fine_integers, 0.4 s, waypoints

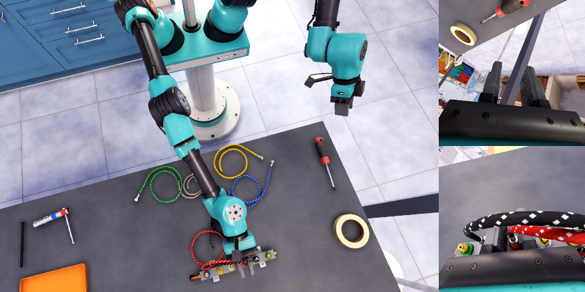R 1031 -46 916, 95 3 -32, 3 -100 0, 18. L 645 369 1060, 51 13 -85, -63 73 -27, 30. Camera 906 -83 1769, -32 6 -95, 25 97 -2
103133,-4597,91646,-25364,-364,-18190,1803,64534,36907,105980,-9823,23992,-1032,3035

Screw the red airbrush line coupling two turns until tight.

101070,-4041,91644,-25361,-375,-18235,1803,64547,36909,105968,-9840,23986,-1030,3035
